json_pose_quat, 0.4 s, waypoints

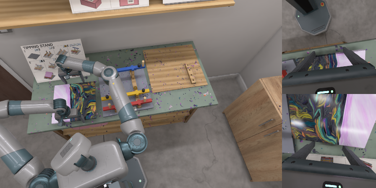R 740 9 58, 2 1 -100, 25 97 2, 120. L 421 91 56, -3 2 -100, 25 97 1, 120. Base. Camera -110 -169 1228, 42 -19 -89, -39 -92 1
{"right": {"position": [0.740, 0.009, 0.058], "rotation": [0.012, 0.125, 0.992, 0.007], "gripper": 0.120}, "left": {"position": [0.421, 0.091, 0.056], "rotation": [0.016, -0.125, -0.992, -0.008], "gripper": 0.120}, "base": [0.000, 0.000, 0.000]}

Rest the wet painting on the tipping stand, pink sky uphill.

{"right": {"position": [0.702, -0.028, 0.117], "rotation": [0.004, 0.208, 0.978, 0.029]}, "left": {"position": [0.416, 0.100, 0.117], "rotation": [-0.002, -0.204, -0.978, -0.028]}}
